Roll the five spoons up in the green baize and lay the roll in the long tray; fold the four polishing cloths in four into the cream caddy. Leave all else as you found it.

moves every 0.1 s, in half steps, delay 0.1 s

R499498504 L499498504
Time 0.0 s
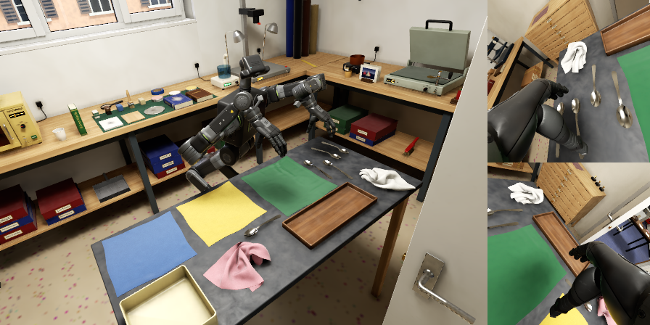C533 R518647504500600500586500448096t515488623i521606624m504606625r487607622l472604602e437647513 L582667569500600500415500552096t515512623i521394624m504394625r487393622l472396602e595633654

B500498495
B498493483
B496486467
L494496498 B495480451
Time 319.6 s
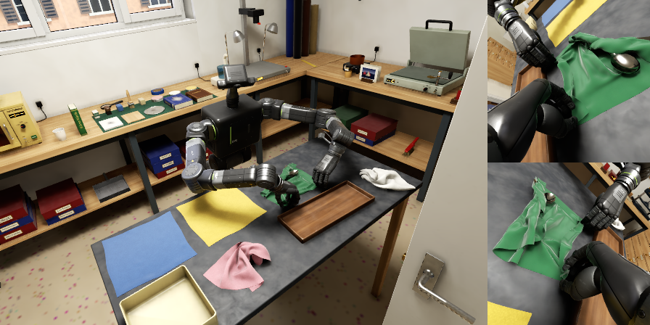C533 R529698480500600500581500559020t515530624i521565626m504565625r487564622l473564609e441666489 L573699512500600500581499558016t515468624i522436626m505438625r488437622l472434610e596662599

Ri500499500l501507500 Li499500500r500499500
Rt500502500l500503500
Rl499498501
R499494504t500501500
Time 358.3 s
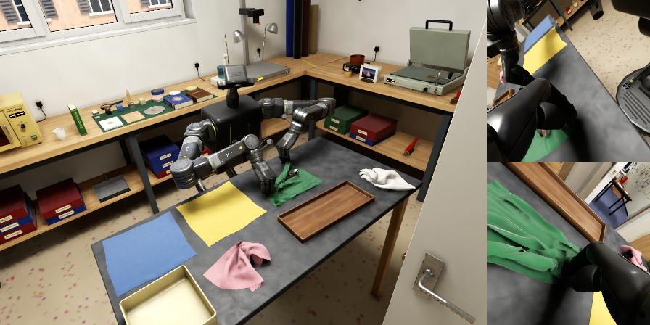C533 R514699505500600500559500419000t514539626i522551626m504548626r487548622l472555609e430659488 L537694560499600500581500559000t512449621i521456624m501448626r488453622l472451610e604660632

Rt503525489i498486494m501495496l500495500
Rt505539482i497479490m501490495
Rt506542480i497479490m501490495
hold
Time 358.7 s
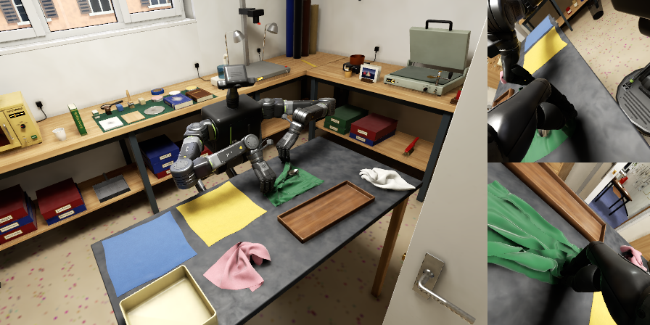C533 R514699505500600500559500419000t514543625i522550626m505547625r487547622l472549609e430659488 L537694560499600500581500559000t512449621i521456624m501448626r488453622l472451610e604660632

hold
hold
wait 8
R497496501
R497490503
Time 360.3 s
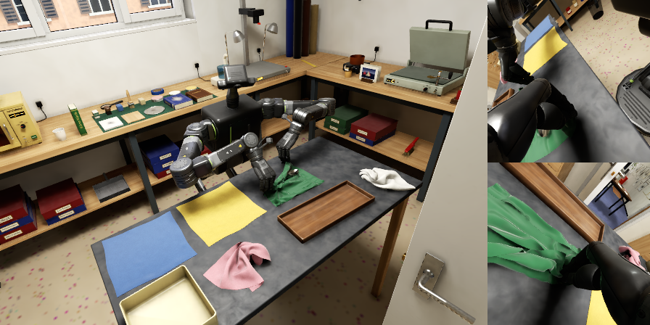C533 R514696506500600500559500419000t514544625i522551626m504546625r487547622l472549609e430658488 L537694560499600500581500559000t512449621i521456624m501448626r488453622l472451610e604660632

R493482506
R493482508
R493482508
R492480510
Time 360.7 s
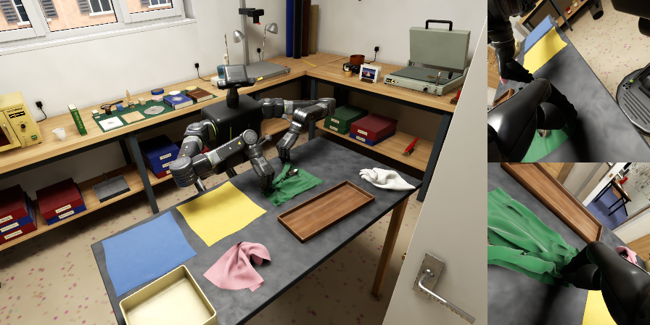C533 R513693507500600500559500419000t514544625i522551626m504546625r487547622l472549609e430656488 L537694560499600500581500559000t512449621i521456624m501448626r488453622l472451610e604660632

R491482512
R491482514
R491482514e500486500
R491484512e500484500 Le499492502
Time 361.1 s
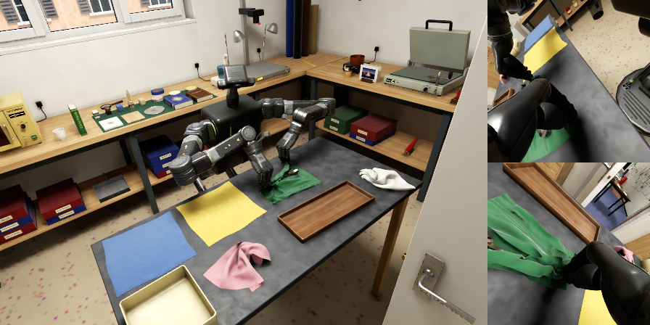C533 R512690509500600500559500419000t514545625i522551626m504547625r487547622l472549609e430655488 L537694560499600500581500559000t512449621i521456624m501448626r488453622l472451610e604660632

R492486510
R493490508
R493492506
hold
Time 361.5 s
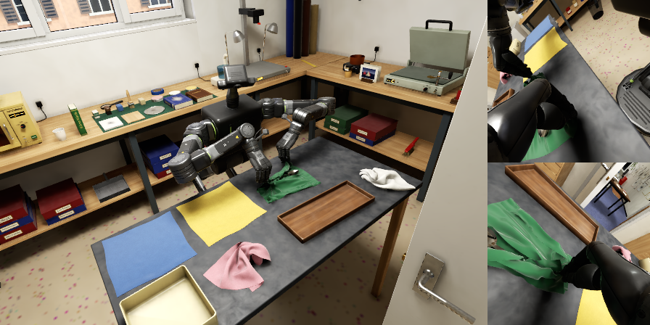C533 R510688511500600500559500419000t514545625i522551626m504547625r487547622l472549609e430653488 L537694560499600500581500559000t512449621i521456624m501448626r488453622l472451610e604659632

hold
hold
hold
hold
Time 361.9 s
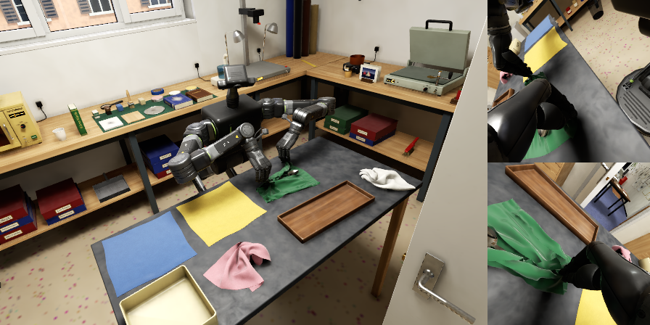C533 R510688511500600500559500419000t514545625i522551626m504547625r487547622l472549609e430652488 L537694560499600500581500559000t512449621i521456624m501448626r488453622l472451610e604659632

hold
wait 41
R499496502 L500496500
L500494500
R497492501 L503490499
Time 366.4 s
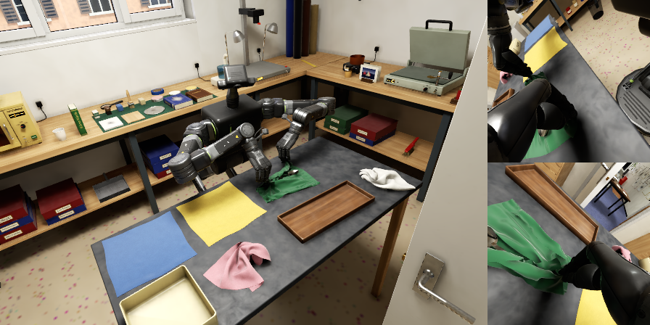C533 R510688511500600500559500419000t514545625i522551626m504547625r487547622l472549609e430652488 L537694560499600500581500559000t512449621i521456624m501448626r488453622l472451610e604659632

R497492503 L503488497
R495490502 L507486494
R497490503 L507484494
R495488502 L507482494
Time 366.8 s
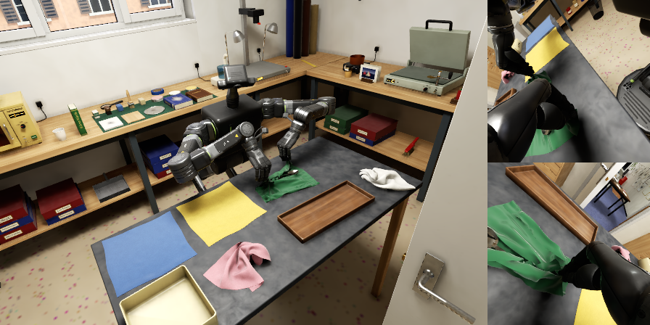C533 R510687511500600500559500419000t514545625i522551626m504547625r487547622l472549609e430652488 L538692559499600500581500559000t512449621i521456624m501448626r488453622l472451610e604658632

R497488503 L507482494
R495488502 L508482495
R497488503 L508482495
R496488500 L509482493
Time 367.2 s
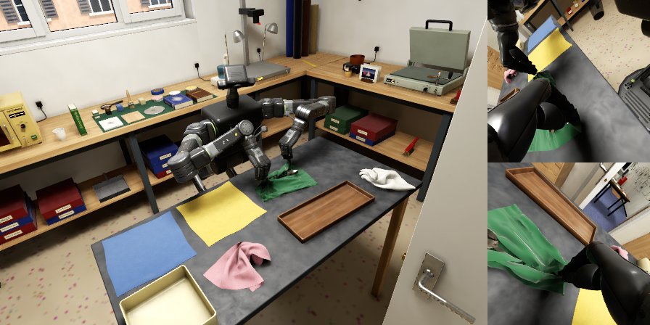C533 R509685512500600500559500419000t514545625i522551626m504547625r487547622l472549609e430651488 L540688557499600500581500559000t512449621i521456624m501448626r488453622l472451610e604657631

R497488501 L507482494
R496488500 L507482494
R495488502 L507482492
R495488502 L509482493
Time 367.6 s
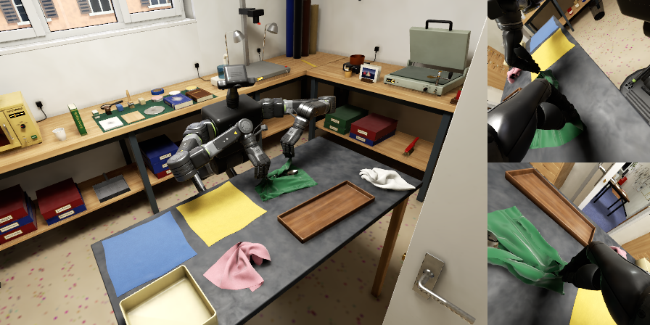C533 R509683512500600500559500419000t514545625i522551626m504547625r487547622l472549609e429650489 L542685556499600500581500559000t512449621i521456624m501448626r488453622l472451610e604656630

R497488503 L508482495
R497488501 L508482495
R497488501 L507484494
R496488500 L507484492
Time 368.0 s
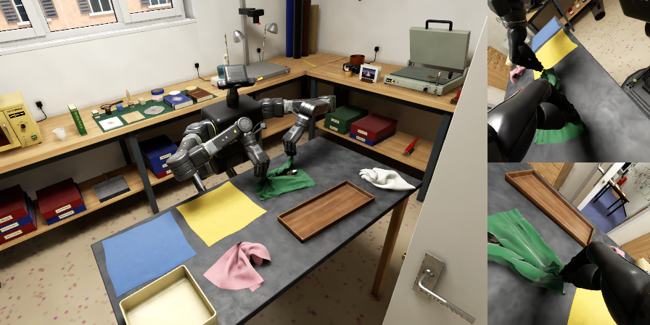C533 R508681512500600500559500419000t514545625i522551626m504547625r487547622l472549609e429649489 L544682554499600500581500559000t512449621i521456624m501448626r488453622l472451610e604655629

R495488502 L507484492
R495488502 L508482495
R497488503 L508482495
R497488501 L508482495
